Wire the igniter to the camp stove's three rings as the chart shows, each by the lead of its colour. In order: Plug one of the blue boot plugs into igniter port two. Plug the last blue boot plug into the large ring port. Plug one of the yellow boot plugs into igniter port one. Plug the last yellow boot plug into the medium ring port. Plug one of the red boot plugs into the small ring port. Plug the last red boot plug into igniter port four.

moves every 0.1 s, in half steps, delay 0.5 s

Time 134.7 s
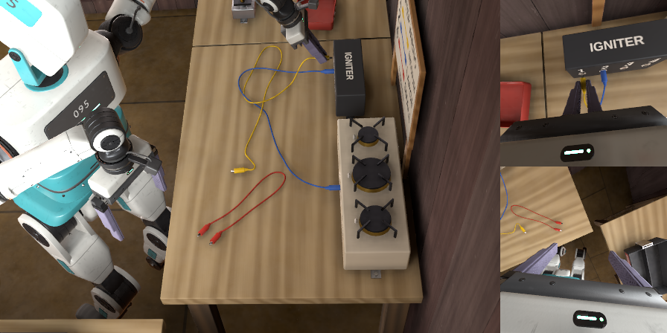C553 R416780432500600500444500417128e347725404 L520845599548588499497500400013e424756628

L538488497499502486500
L538486497
hold
hold
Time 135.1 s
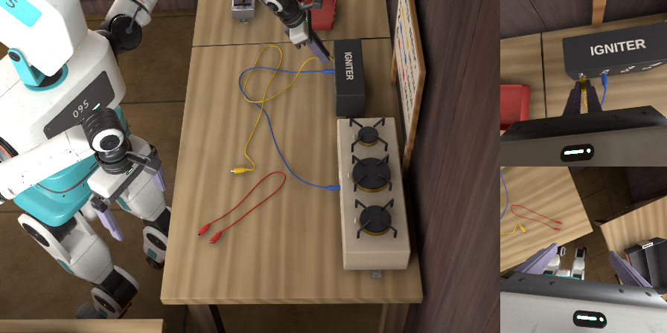C553 R415779432500600500444500417128e347725404 L522845599547588498497499400013e426759627

L522490500499500492500
L508494501500500496500
L500496500500500496500
L494498499500500498500
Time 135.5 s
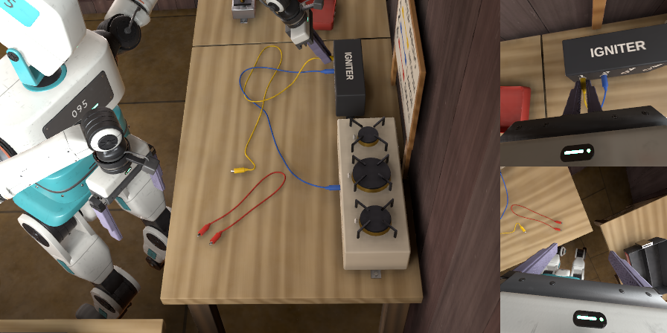C553 R415779432501600500444500417128e347725404 L523845599547588498497500400013e427760627

L494498499
L492498499
hold
hold
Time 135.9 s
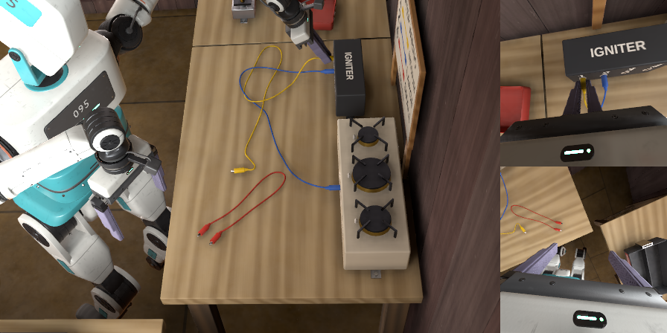C553 R416780432500600500443500418128e347725404 L523845599547588499497500400013e427759627

L492498499500500502519e496506504
hold
L492498499
hold
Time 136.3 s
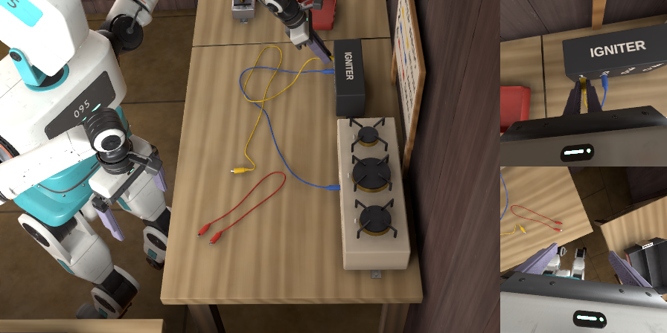C553 R416780432500600500443500418128e347725404 L523846599548588499497500400013e426758627

hold
hold
hold
hold
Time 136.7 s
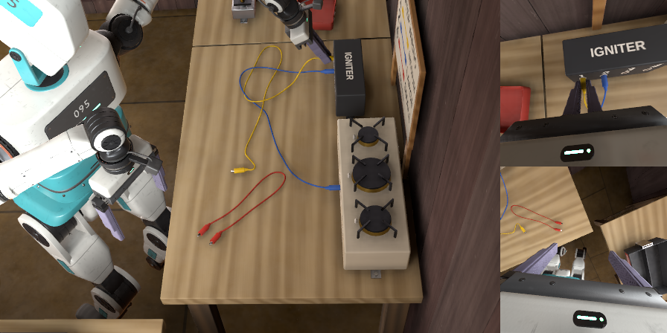C553 R416780432500600500444500417128e347725404 L523846599548588498497500400013e426759627

hold
L488480501
L474460498500504500500
L458446480498518498500
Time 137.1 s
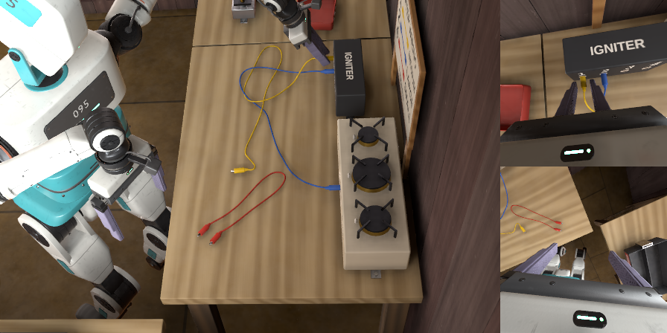C553 R415780432500600500444500417128e347725404 L522845599548588499497500400032e425759628

L447446459498536498500
L448468435500556498500
L451492415498572496500
L454504408496578496500
L454502410496578498500
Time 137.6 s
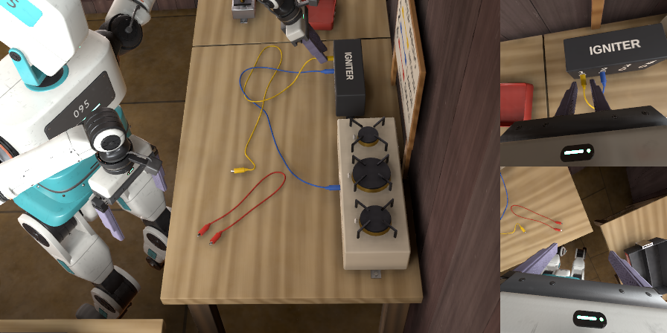C553 R416780432500600500444500417128e347725404 L519841598548588498496500400032e422756628

L450502409496580498500
L448502409496580498500
L448504411494580497500
L447502415494580497500
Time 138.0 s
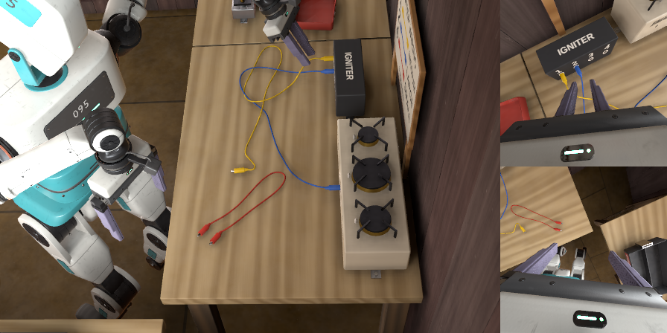C553 R415780432500600500444500417128e347725404 L508834585545587478457500410032e413751630

L447502417494578499500
L445502419494578499500
L445502421496578500500
L445502423496578502500
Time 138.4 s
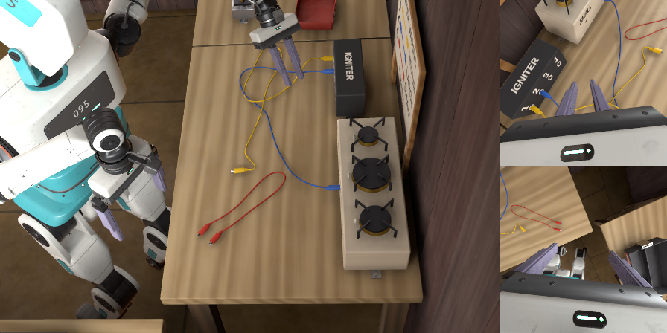C553 R416780432500600500444500417128e347725404 L497834565526585454413500450032e416758632

L447502423496578504500
L447504425496578504500
L448506429496578504500e583546407
L448508431496578504500
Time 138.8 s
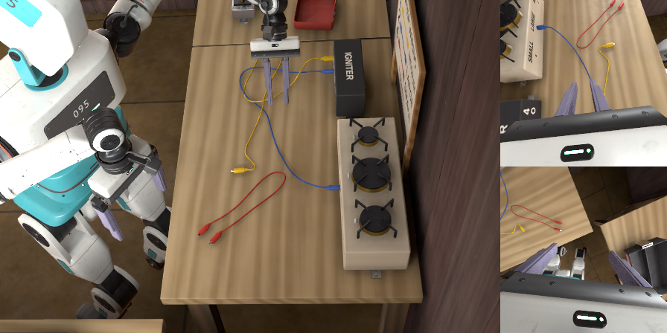C553 R416780432500600500444500417128e347725404 L486834548499582443400500501032e428767627

L450520431498576504500
L452532435500572504500
L463530446498560504500
L473524461498544502500
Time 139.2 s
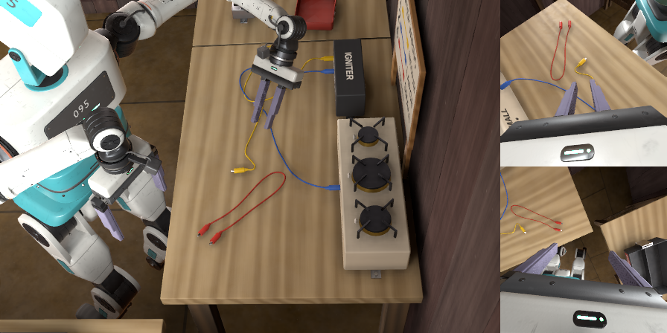C553 R416780432500600500444500417128e347725404 L472835529461580454423499564032e446779613

L486512481500522500500
L496504496500506500500
hold
hold
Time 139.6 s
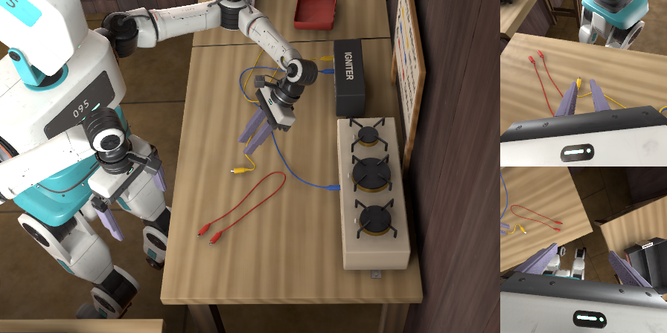C553 R416780432500600500444500417128e347725404 L461839514439577483472499596032e461788588

hold
hold
hold
L500518498
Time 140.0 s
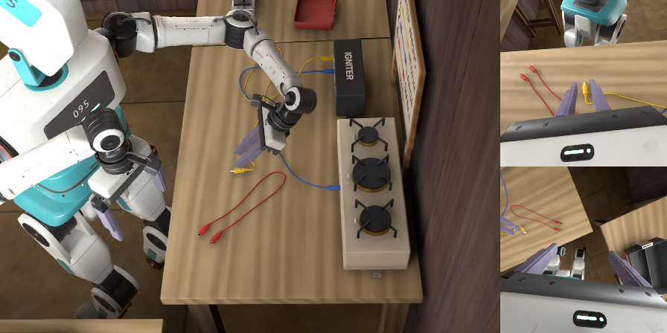C553 R416780432500600500444500417128e347725404 L458842509436576496493500600032e464791577

L502538498
L502544500500498500500
L500540500
L500532500
L500522498
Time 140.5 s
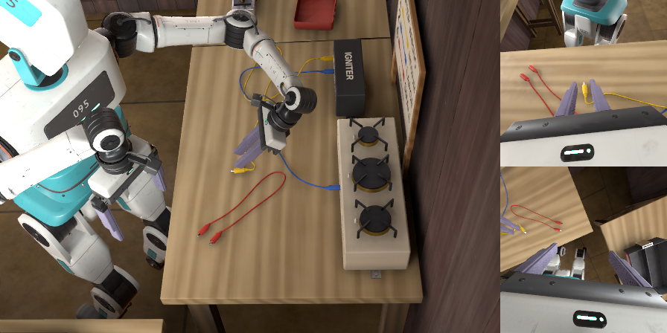C553 R416780432500600500444500417128e347725404 L458842509436576496493500600032e464791577

hold
L500502500
hold
hold
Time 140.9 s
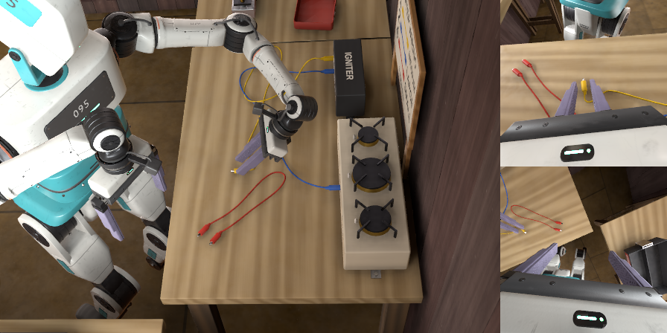C553 R416780432500600500444500417128e347725404 L458851509436576495492500600032e463794576

L502500500500500500468
hold
L500500500
hold
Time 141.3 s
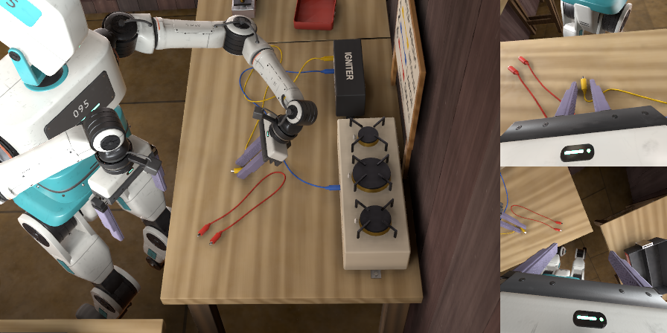C553 R416780432500600500444500417128e347725404 L458854508436576495492500600032e463796576

hold
hold
hold
hold
L500476500
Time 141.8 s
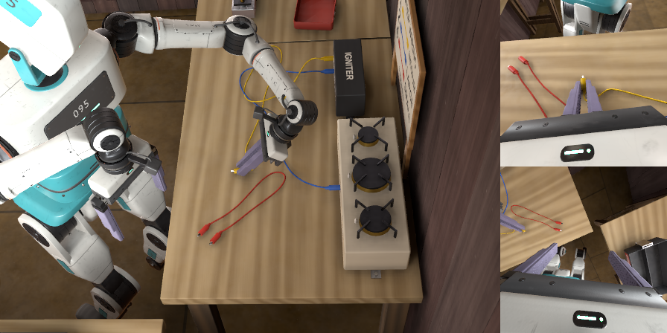C553 R416780432500600500444500417128e347725404 L458854508436576495492500600013e463796576

L502450498500498500500
L507430487500484500500e507468511
L514424473500466500500
L526450454500446500500
L535482441500430500500
L542496436500422502500
L544496436498420500500
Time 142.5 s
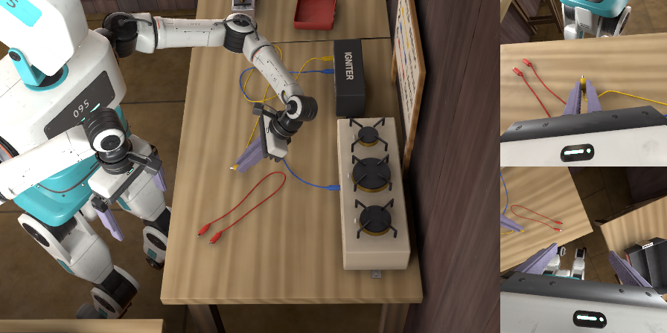C553 R416780432500600500444500417128e347725404 L458849508436577494491500600013e463794577

L546498440498420500500
L547498442498420500500
L549498442500420500500
L549498444500420498500
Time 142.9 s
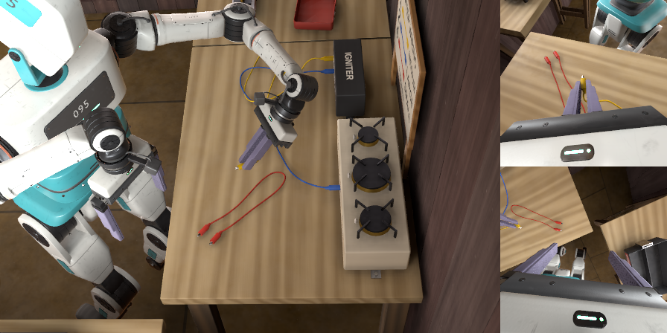C553 R416780432500600500444500417128e347726404 L464838499443577471454499589013e463789582

L549498448500422498500
L546498454500426500500
L544498456500426500500
L544498456500424500500
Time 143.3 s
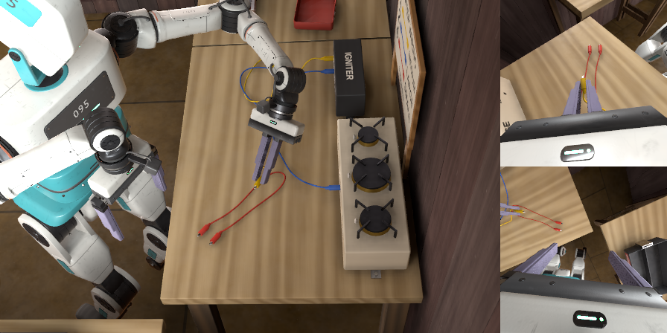C553 R416780432500600500444500417128e347725404 L474837485470577443411499546013e460789590

L548496456498422500500
L550496458498418500500
L550496460500418498500
L548496460502418498500
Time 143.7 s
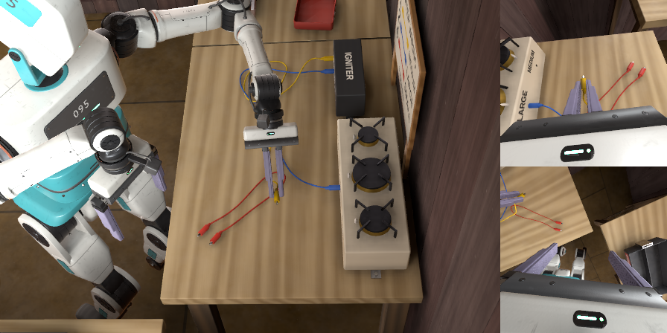C553 R416780432500600500444500417128e347725404 L484837474507577437401500489013e461787589

L546498462500418500500
L541502466500420500500
L539516473502434498500
L538534483502456498500e472498415
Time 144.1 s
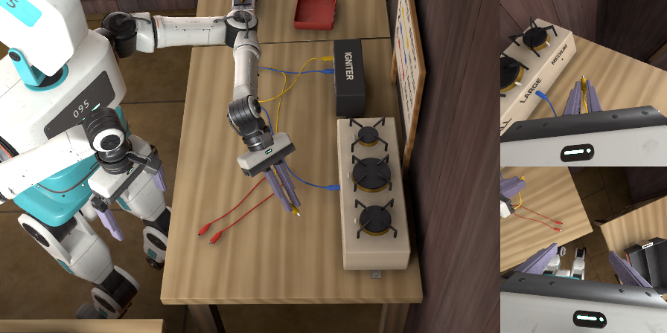C553 R416780432500600500444500417128e347725404 L494836464541577451424499435013e465791572

L533542493500476500500e483496460
L524536500e493502485
L514522503
L504510502
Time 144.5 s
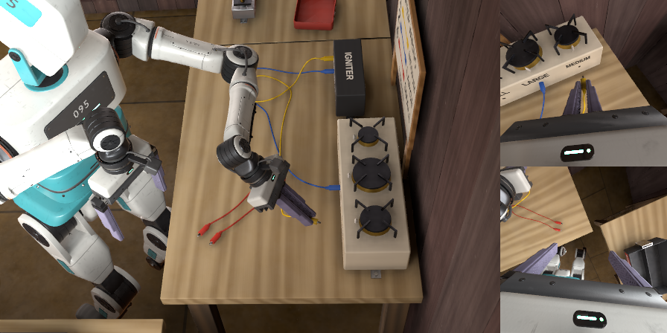C553 R416780432500600500444500417128e347725404 L503836456560577479468499405013e463792541

hold
hold
hold
hold
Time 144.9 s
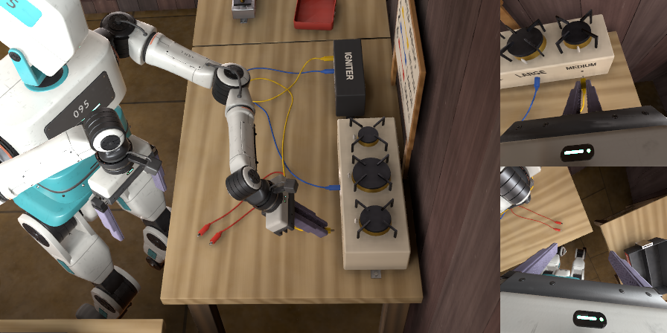C553 R416780432500600500444500417128e347725404 L511843452564577498496500400013e459792528

hold
L510500499500500498500
L518500498
L518500498
L514500497
L512500499
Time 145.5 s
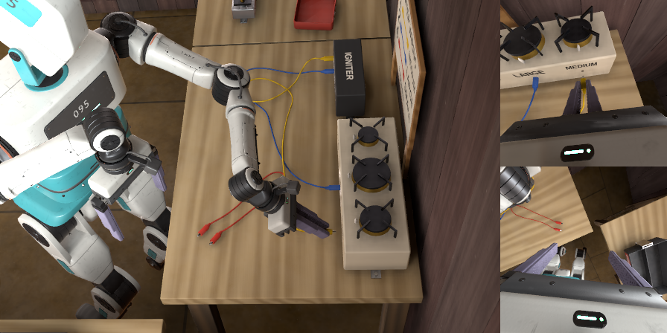C553 R416780432500600500444500417128e347725404 L512844452564577497496500400013e459792529

L514500499
L520500502500500498500
L528498505499500494500
L535500507499500492500e506490505
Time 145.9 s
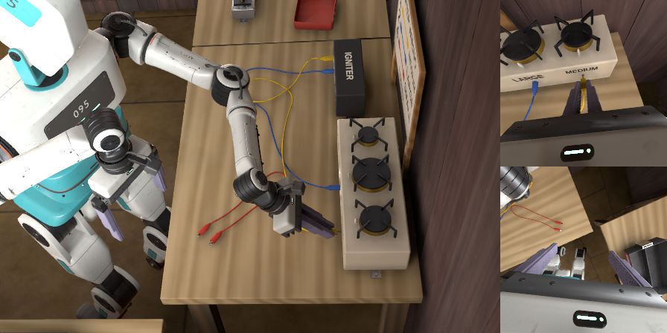C553 R416780432500600500444500417128e347725404 L515844452564576498496500400013e459792528

L543500510499498490500e506486505
L539500510e504490502
Le502496504
hold
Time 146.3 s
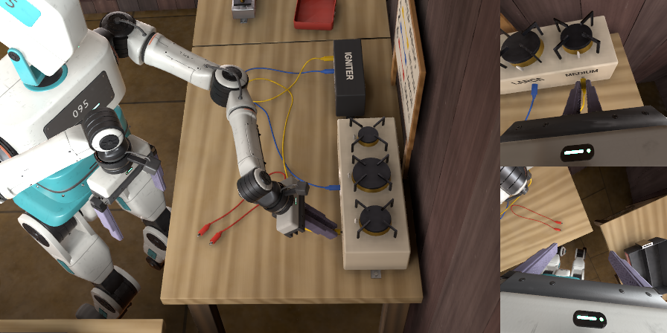C553 R415779432500600500444500417128e347725404 L517844452564577498496500400013e458792527

hold
L522498506501498494500
L508498503500498498500
L500500502
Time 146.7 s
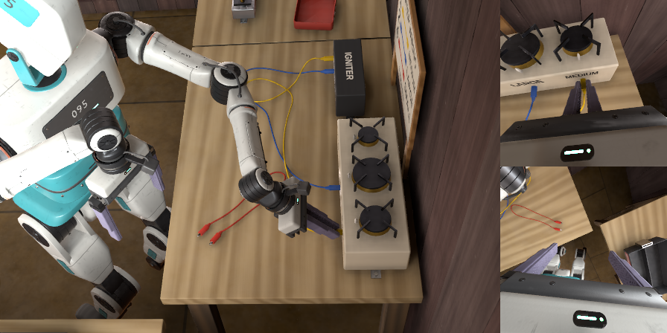C553 R415779432501600500443500417128e346726404 L518845452565576497496500400013e459789527

L494500501
L494500501
hold
hold
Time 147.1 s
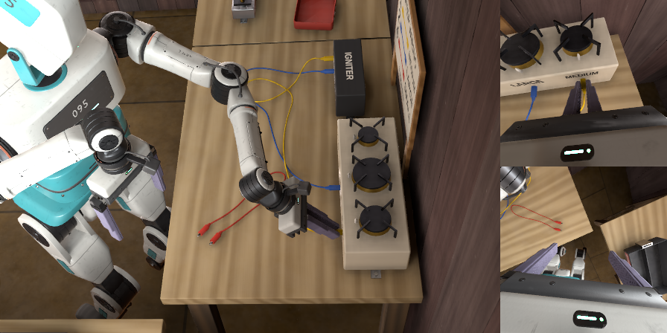C553 R415780432500600500444500417128e347725404 L518845452564577497496500400013e459789527

L494500501500500502519
hold
hold
hold
hold
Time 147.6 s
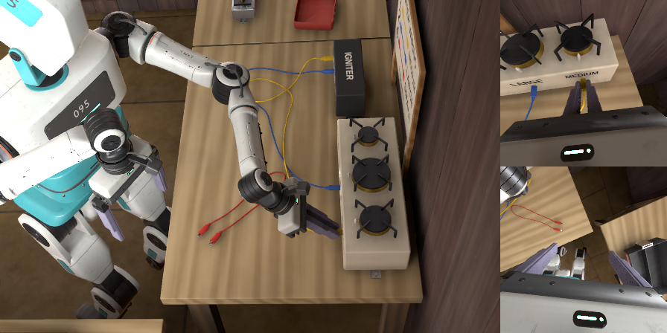C553 R416780432500600500444500417128e347725404 L518845452565576497496500400013e459789527

hold
hold
L486480501502500500500
L470458501502502500500
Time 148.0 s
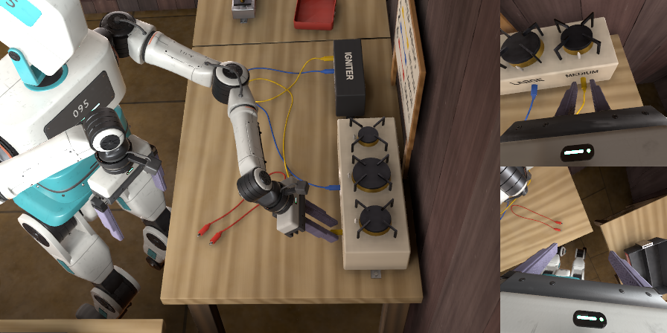C553 R416780432500600500444500417128e347725404 L517845452565576497496499400032e459789528

L450446499502518502500
L430450500502538504500
L422470499502558504500
L420494499501574506500
L418506499503580508500
L416508500505582507500
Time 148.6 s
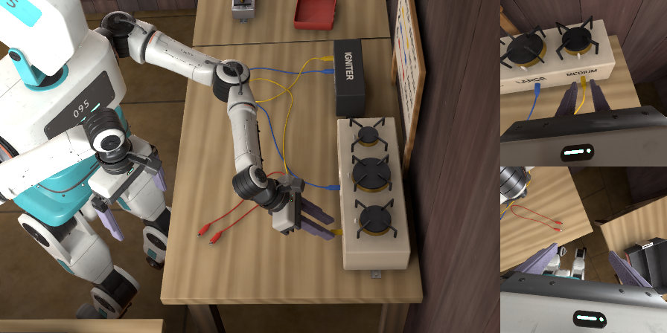C553 R416780432500600500444500417128e347725404 L514840452565576497495500400032e460788528

L414506500505582507500
L413506502505582507500
L413506506506582505500
L413504508506582503500
